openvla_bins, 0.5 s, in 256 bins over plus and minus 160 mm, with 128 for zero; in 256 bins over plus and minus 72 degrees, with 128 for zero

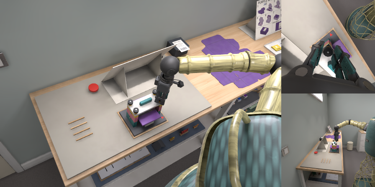R 106 22 1174, -9 62 78, -40 69 -60, 34. Base. Camera 1097, 10 -62 -78

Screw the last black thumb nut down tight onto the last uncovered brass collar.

128 128 128 127 132 133 34 128 128 128
